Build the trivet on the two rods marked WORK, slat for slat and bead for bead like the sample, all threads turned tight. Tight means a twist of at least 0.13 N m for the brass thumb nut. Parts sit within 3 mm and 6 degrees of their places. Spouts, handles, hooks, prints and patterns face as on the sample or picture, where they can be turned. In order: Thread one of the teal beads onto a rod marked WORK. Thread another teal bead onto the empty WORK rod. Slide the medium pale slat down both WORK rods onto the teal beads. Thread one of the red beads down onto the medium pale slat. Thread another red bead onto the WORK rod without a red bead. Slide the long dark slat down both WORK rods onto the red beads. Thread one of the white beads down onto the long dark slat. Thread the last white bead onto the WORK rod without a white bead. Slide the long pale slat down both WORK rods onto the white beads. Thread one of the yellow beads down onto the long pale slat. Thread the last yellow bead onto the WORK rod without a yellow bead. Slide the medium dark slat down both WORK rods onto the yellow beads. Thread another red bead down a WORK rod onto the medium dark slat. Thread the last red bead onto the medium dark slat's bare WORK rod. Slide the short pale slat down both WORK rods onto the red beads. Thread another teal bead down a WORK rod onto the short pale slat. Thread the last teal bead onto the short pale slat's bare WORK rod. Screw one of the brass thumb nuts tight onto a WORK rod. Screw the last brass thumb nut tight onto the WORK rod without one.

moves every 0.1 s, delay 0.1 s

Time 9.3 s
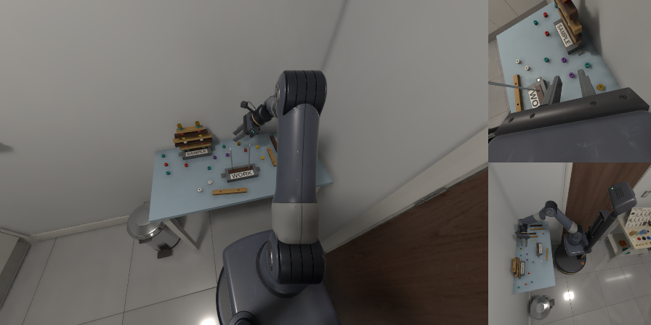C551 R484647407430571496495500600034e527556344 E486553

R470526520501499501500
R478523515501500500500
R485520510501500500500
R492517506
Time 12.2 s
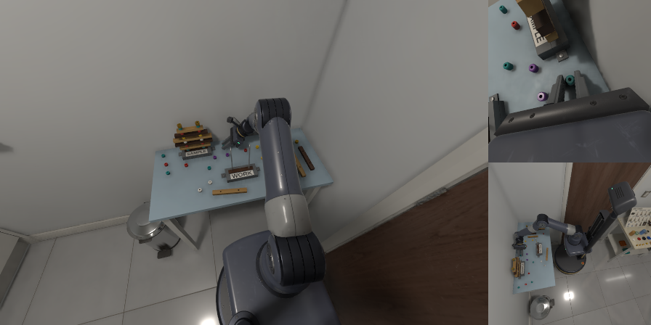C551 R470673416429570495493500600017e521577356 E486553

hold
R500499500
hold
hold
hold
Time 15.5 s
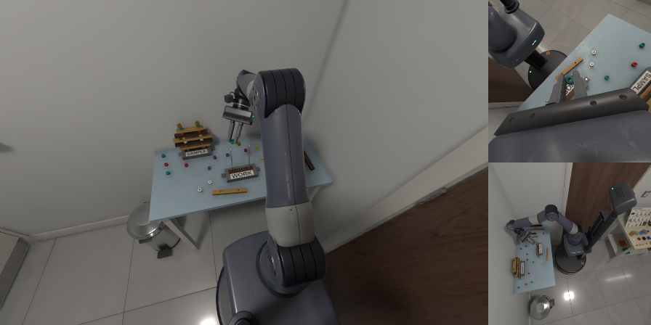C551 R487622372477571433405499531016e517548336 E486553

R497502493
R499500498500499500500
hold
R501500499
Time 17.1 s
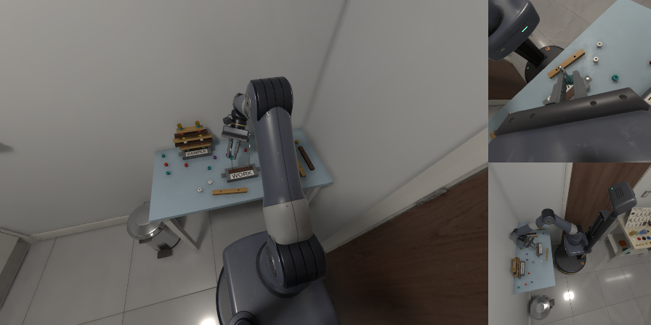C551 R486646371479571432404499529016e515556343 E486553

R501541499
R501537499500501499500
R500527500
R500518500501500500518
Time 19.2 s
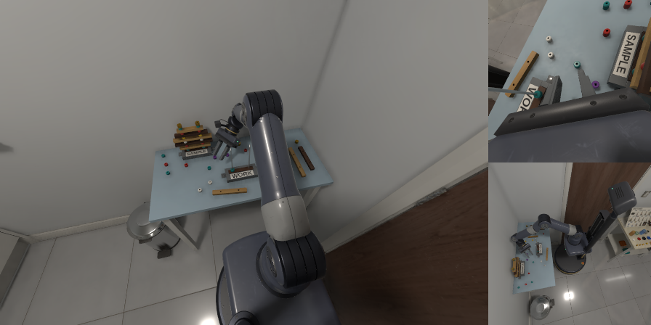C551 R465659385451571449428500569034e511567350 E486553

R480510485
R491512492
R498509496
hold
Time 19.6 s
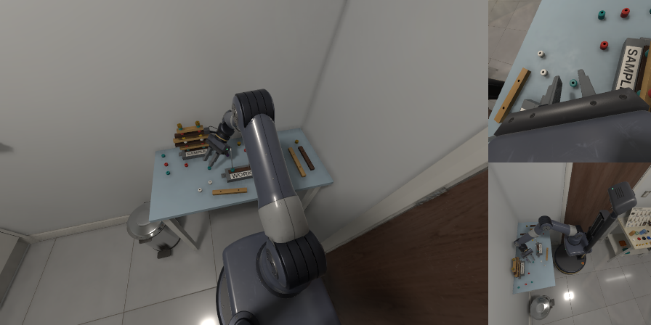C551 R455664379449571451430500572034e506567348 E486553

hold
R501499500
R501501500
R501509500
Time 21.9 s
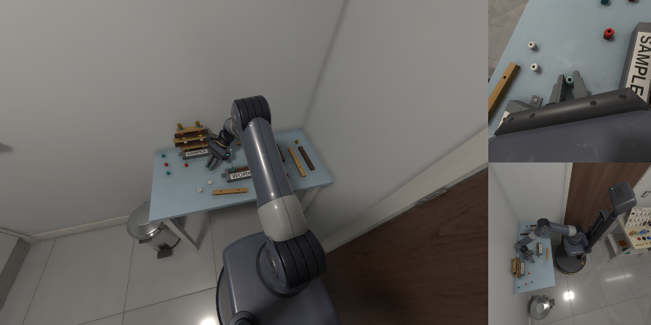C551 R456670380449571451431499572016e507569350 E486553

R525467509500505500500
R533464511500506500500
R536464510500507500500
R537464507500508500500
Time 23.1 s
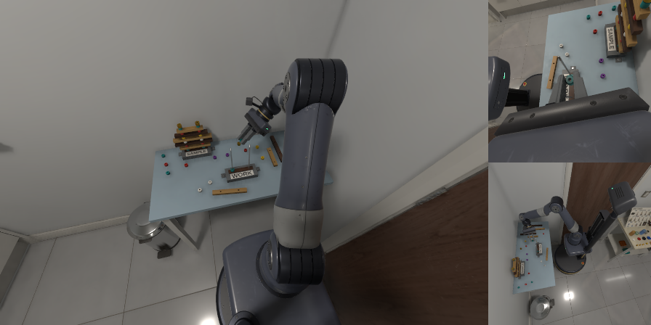C551 R497626380436571470456499590016e533539328 E486553

R514500491500503500500
R507504496
hold
R500500499
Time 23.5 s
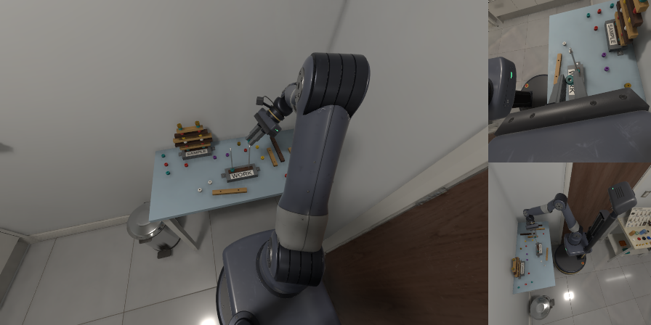C551 R504624377435571473461499592016e536536323 E486553

hold
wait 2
R500505500
R500511500
R500517499
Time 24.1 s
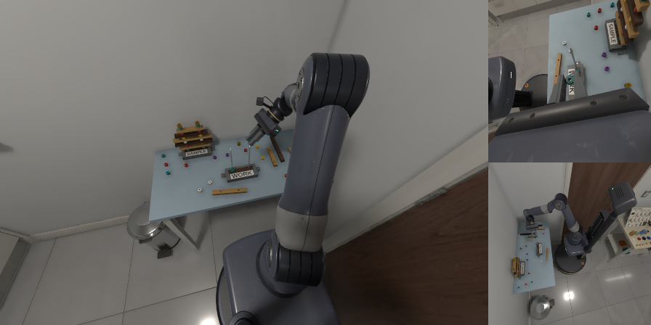C551 R504626377435571473460499592016e536537324 E486553

R500523499
R500534499
R500543500
R500547500
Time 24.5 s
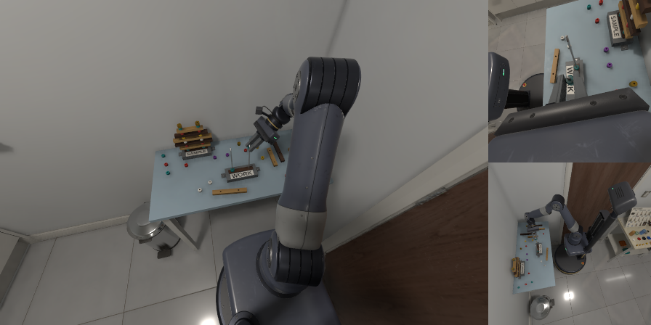C551 R504638377435570472460499592016e537542332 E486553

R500548499
R500546499
R500542499
R501532499
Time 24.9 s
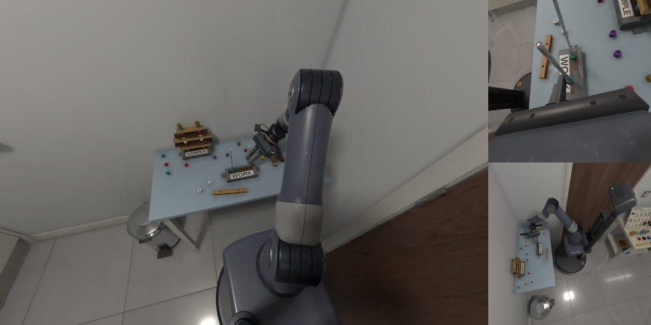C551 R504659377435570472460499592016e538553342 E486553

R501520499500501499517
R500510500
R500503500500500500500
hold
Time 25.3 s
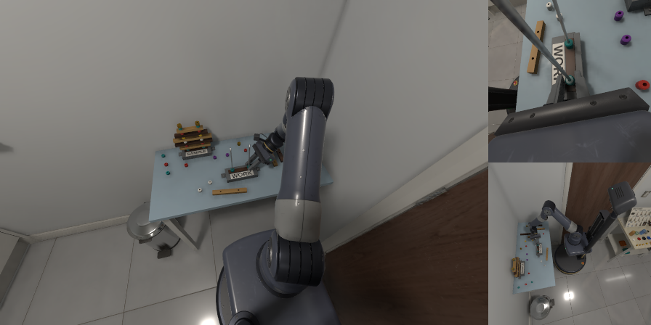C551 R504667377435571473461500592026e538557345 E486553

hold
hold
R509490502
R519481503
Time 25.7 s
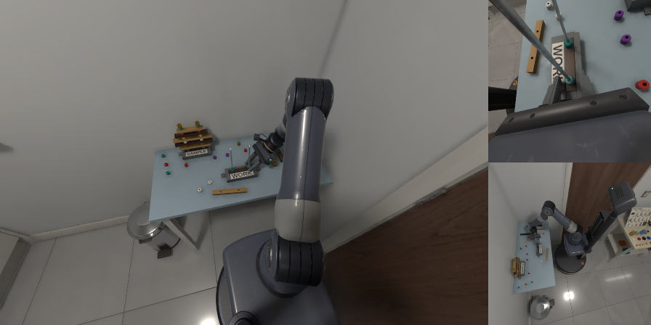C551 R504667377435571472461500592033e538557345 E486553

R528479496500502500500
R531482486500504500500
R522486470500507500500
R506491456500509500500
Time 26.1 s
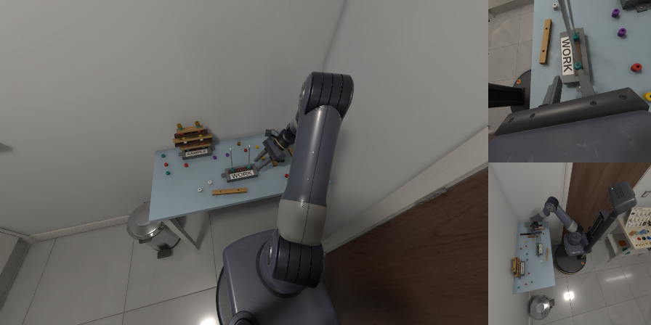C551 R517658371433571477467499594033e545548336 E486553

R487496453500509500500
R472499457500509500500
R459502464500508500500
R453504474500508500500
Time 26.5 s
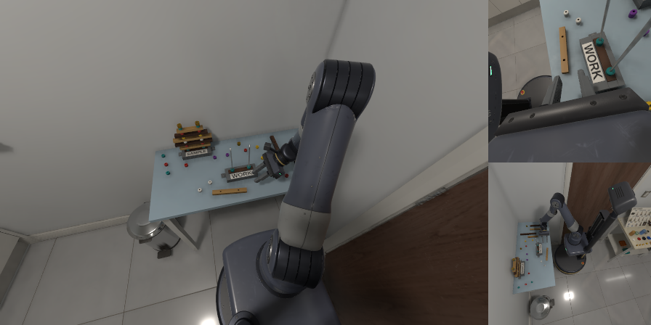C551 R509657354431571486479499598033e543541329 E486553

R453506485499508500500
R458509493500507500500
R471514497500504500500
R486516499500502500500
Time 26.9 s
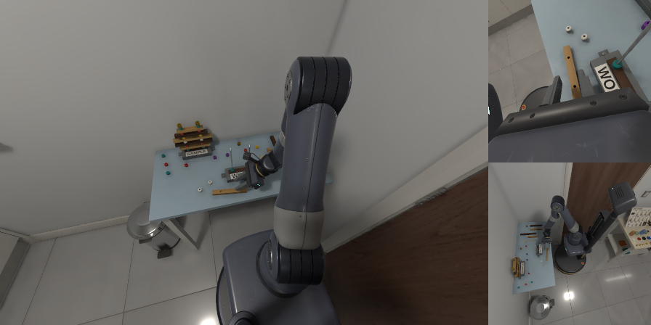C551 R489662348430571493490499599033e531540329 E486553

R495510501
R499503501
hold
hold
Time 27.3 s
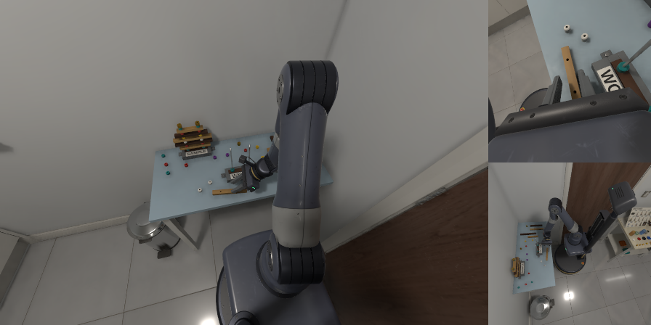C551 R487665348430571494490499600033e529542331 E486553

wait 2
R500509499
R500518499
R500520500
R500516500
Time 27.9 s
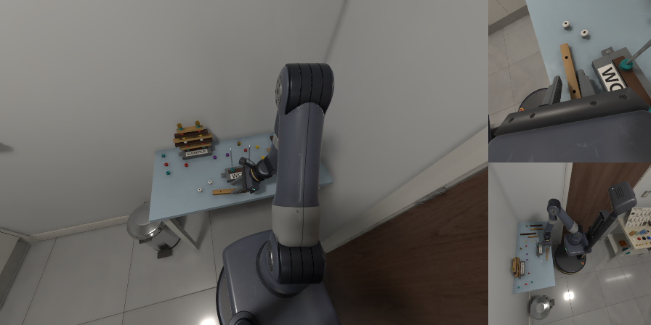C551 R487669348430571494490499600033e529545335 E486553

R500509499
hold
hold
R501500499500500500466
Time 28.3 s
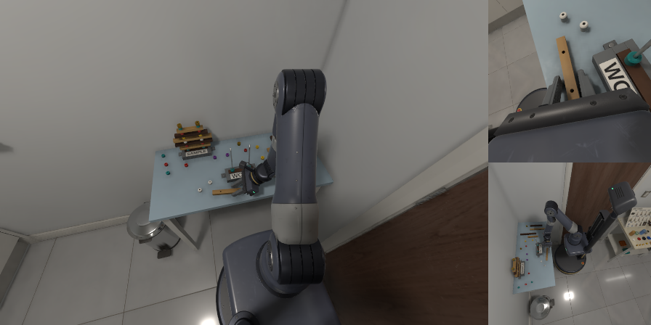C551 R487674348430571494490499600033e529549339 E486553

hold
hold
R500499500
hold
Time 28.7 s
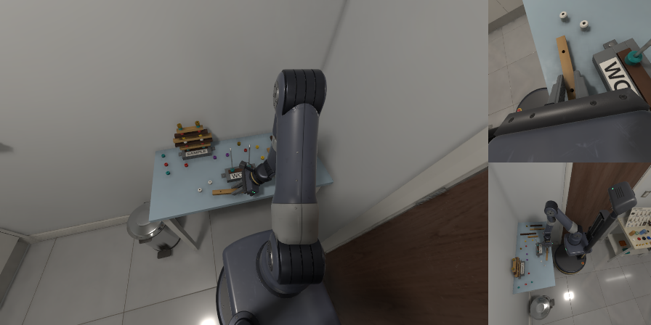C551 R487674348430571494491499600018e529549339 E486553

hold
hold
R502487500
R505474500
R512465501500498500500
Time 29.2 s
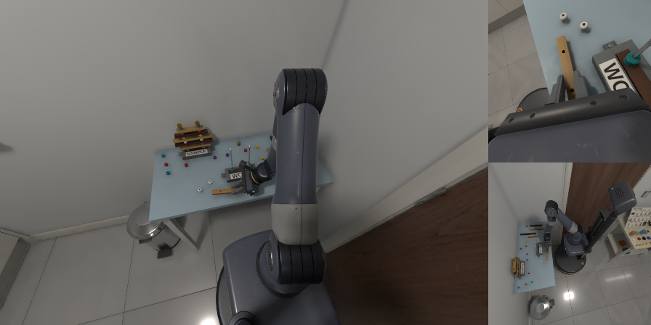C551 R487671348430571494490499600018e530547337 E486553

R518459503500497500500
R521456507500497500500
R520454512500497501500
R516454518500496501500
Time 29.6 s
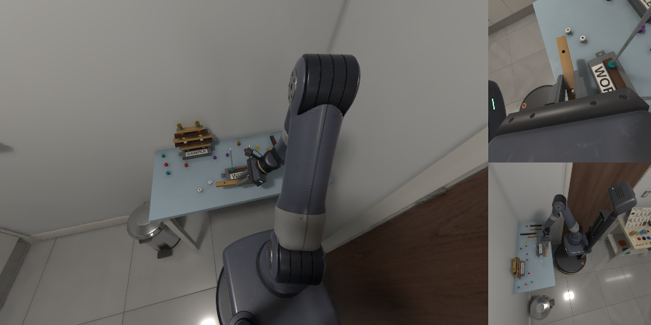C551 R494654350430571492487499599018e534535322 E486553

R512456523500496500500
R507457529500496500500
R503460532500496500500
R500465534500497500500
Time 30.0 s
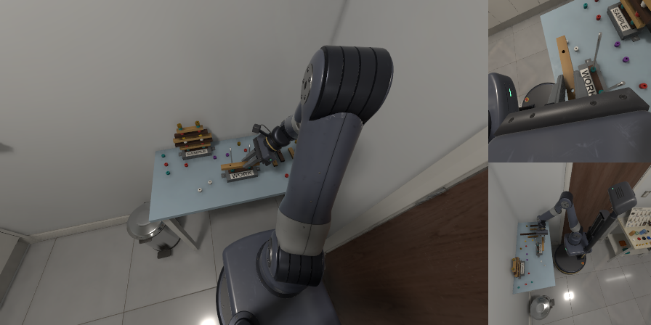C551 R500632362431571487481499598018e535530312 E486553

R498472532500498501500
R498486524500498501500
R498499516
R499503508
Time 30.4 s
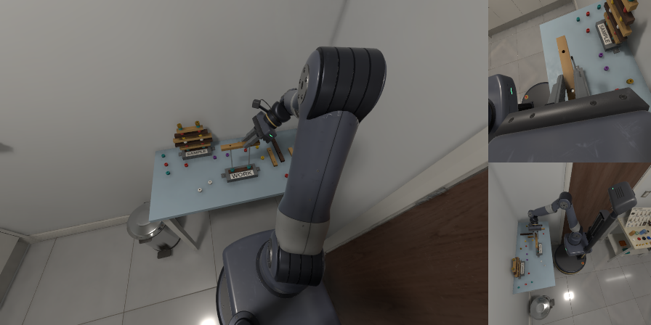C551 R499623374431571484477500597018e534532317 E486553

hold
hold
hold
R500505499500499500500
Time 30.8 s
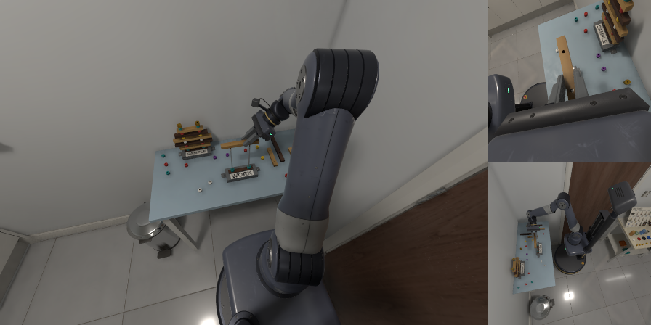C551 R499624376431571485477499597018e534532317 E486553

R500510499
R500515499
R501520499
R501530500
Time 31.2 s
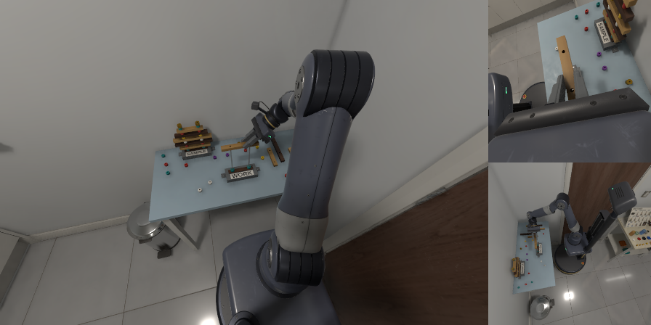C551 R499628376431571484476499597018e534534320 E486553

R500539499
R500544499
R500545500
R500543500
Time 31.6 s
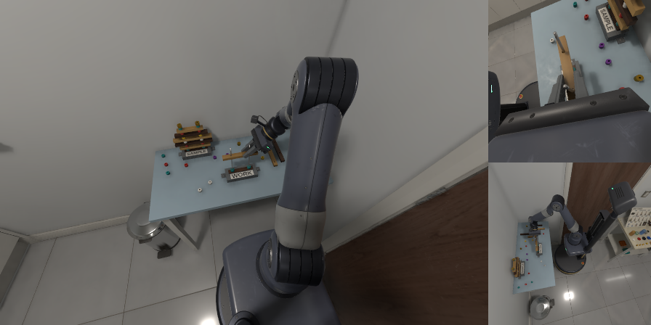C551 R499647376431571484476500597018e536543332 E486553

R501538499
R501528499
R501519499501500500515
R500509499
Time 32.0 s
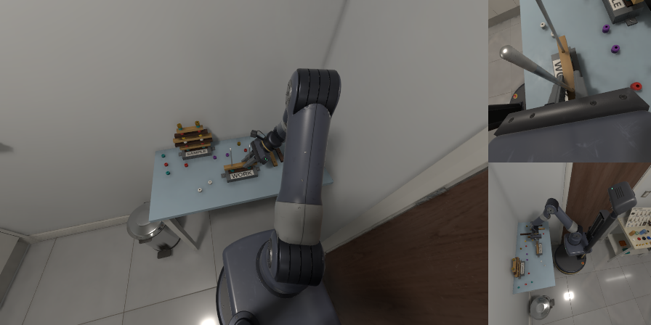C551 R499662376431571484476499597018e536550340 E486553

hold
hold
hold
hold
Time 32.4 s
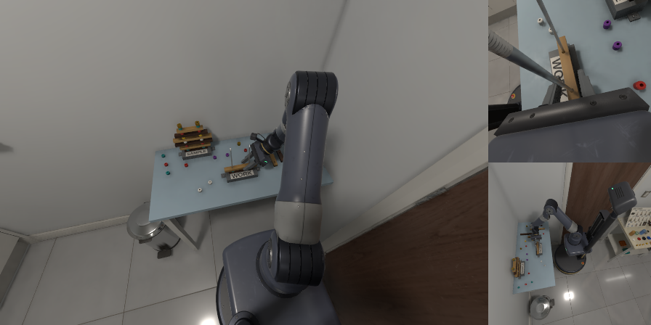C551 R499663376431571484476499597033e536551340 E486553

R510490501
R519480504
R523473505500502499500
R523468504500504499500
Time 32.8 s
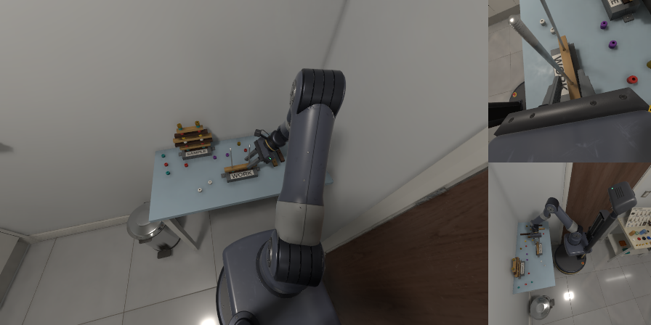C551 R505656377431571485478499597033e539547336 E486553

R521462502500507498500
R516458500500511496500
R510451499500515495500
R501449497500517495500
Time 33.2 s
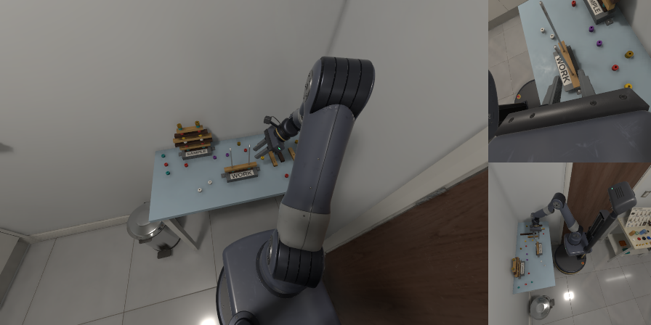C551 R512641378433574494491500600033e541539326 E486553

R485455495500515496500
R469462495500513497500
R457477494500508499500
R449489493500503501500
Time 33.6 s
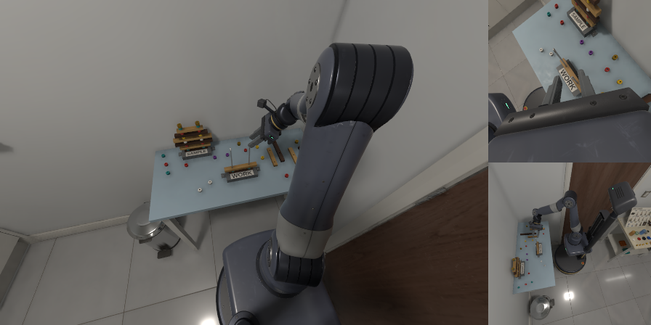C551 R504622376437578508512499599033e535527306 E486553

R445499494500500503500
R445505495501498503500
R447507495501497503500
R445507494500497504500
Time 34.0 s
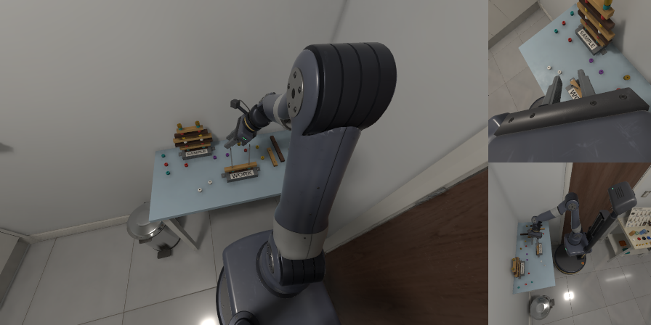C551 R480622373435576509512499599033e528526303 E486553

R446508495500497504500
R446509496501498503500
R446511498501499503500
R448514500
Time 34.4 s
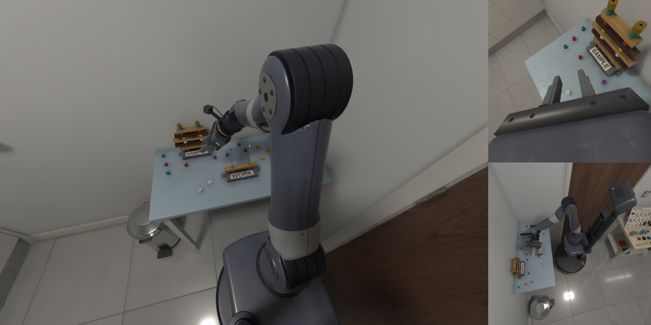C551 R456626371432573506509499600033e519528307 E486553

R449518503500501503500
R449521506
R452524509501503502500
R454526511501504501500
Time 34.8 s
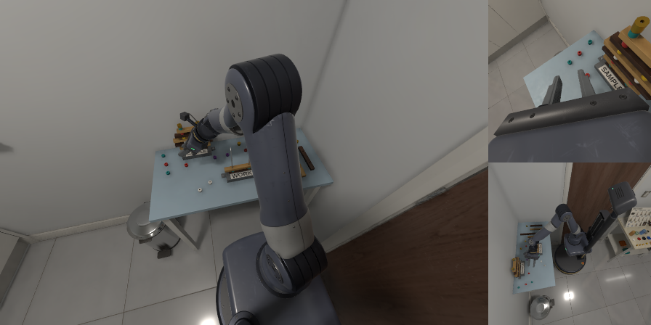C551 R430636373429570508511500599033e504536317 E486553

R457529514500505501500
R459532517500506500500
R462534518501507500500
R464533517501507500500
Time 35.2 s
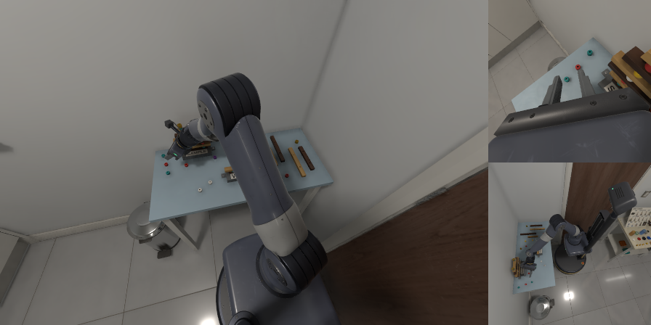C551 R414647379430570513518500598033e494545323 E486553

R471531515500506500500
R479527512500504500500
R486524508501503500500
R493519505
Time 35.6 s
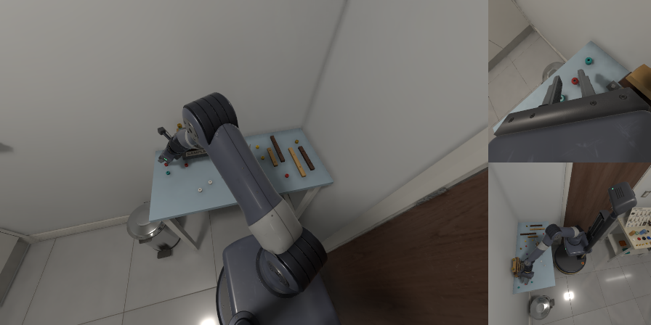C551 R402660385432571518526500597033e483558329 E486553

R498511501
R500503500
hold
hold
R501508500
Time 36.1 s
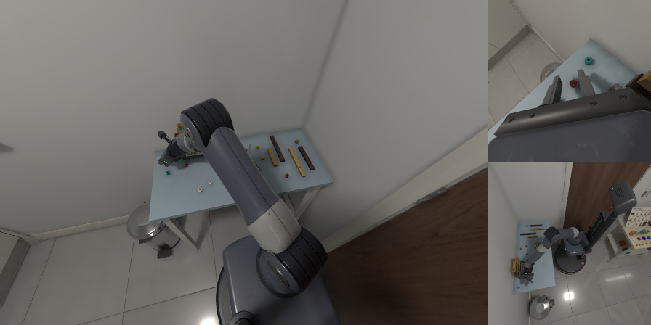C551 R400664385432570519527499596033e480563331 E486553

R501517500
R501519500
R501515500
R501508500
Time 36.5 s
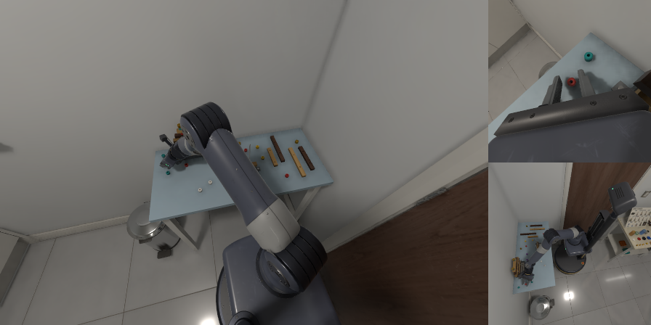C551 R400671386432570519527499596033e478567332 E486553

hold
hold
R502499499500501500466
hold
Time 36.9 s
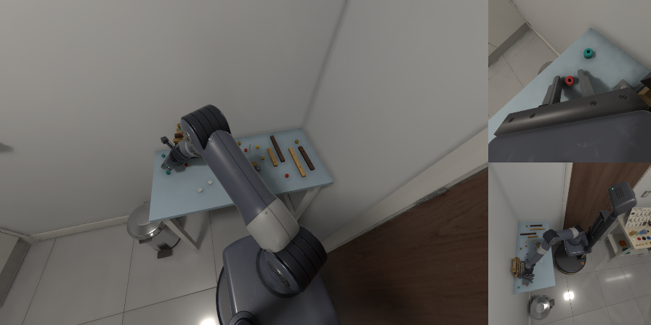C551 R400673386432570520527499596033e478568333 E486553

hold
hold
hold
hold
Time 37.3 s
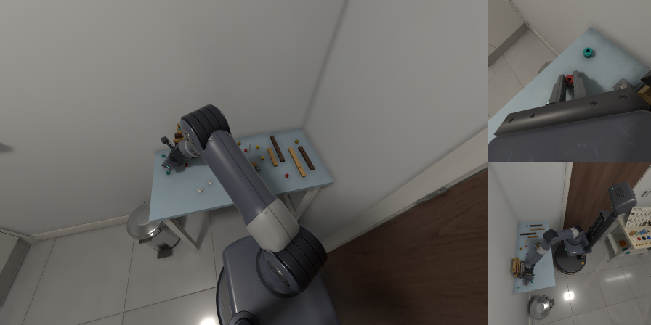C551 R400673386432570520527499596015e478568333 E486553

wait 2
R505487499
R512475497500501501500
R525472494500503500500
R536474492500505500500
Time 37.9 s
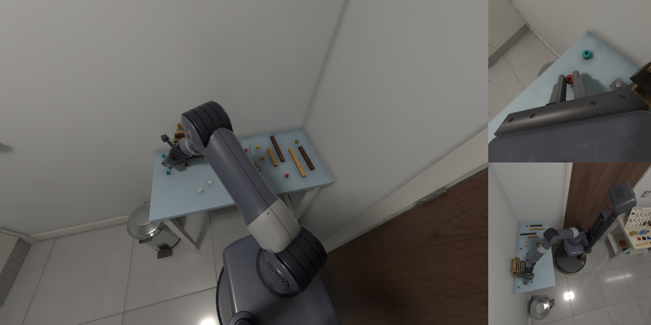C551 R404667385432570521529499596015e482560330 E486553

R544475492500507500500
R548477491500507500500
R549478490500507500500
R550477490500507500500
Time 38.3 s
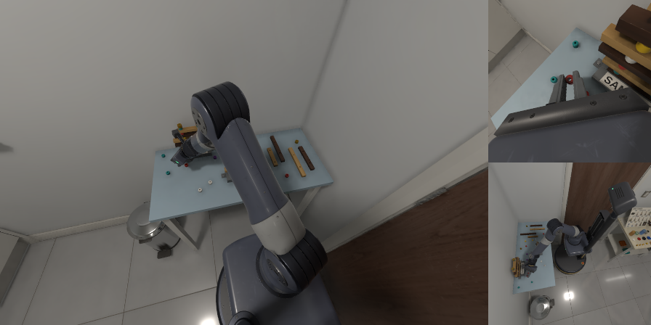C551 R420657382434570527537499593015e491549326 E486553

R549476491500507500500
R548476491499508500500
R548474492499508500500
R548473493500509500500
